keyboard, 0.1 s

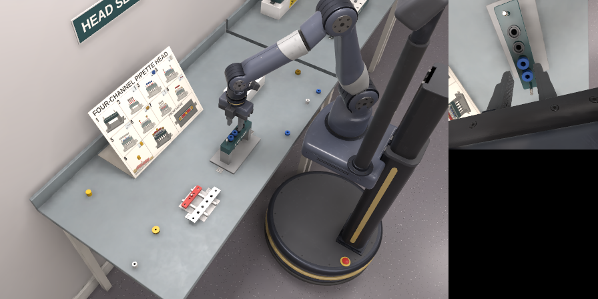R 44 1093 949, 0 100 1, 84 0 -55, 33. Base. Camera 1262, 0 79 61, 100 -1 0

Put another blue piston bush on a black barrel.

> d1 w1 B 0 3 0.0
